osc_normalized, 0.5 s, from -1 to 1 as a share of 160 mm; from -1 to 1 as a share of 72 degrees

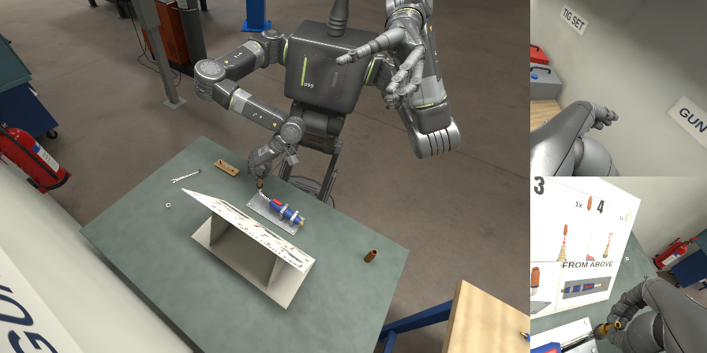R 421 -77 177, 1 1 -100, 53 -85 0, 2, tips 15 37 124, 24 54 125, 5 55 125, -10 43 56, -22 42 51. L 490 152 658, 76 -57 -31, -61 -80 -4, 96, tips 15 12 123, 21 -106 124, 4 -106 125, -13 -107 122, -28 -104 102. Base. Camera 916 159 878, -57 -25 -79, -42 91 1

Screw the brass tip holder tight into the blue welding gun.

[-0.007, -0.014, 0.001, 0.000, -0.006, 0.767, 0.65, -0.001, -0.033, 0.000, 0.001, 0.043, 0.001, 0.005, 0.044, -0.002, 0.002, -0.017, 0.051, 0.001, -0.009, 0.039, -0.004, -0.010, 0.002, 0.000, 0.000, 0.000, -1.00, 0.000, 0.000, 0.000, 0.000, 0.000, 0.000, 0.000, 0.000, 0.000, 0.000, 0.000, 0.000, 0.000, 0.000, 0.000, 0.000, 0.000, 0.000]
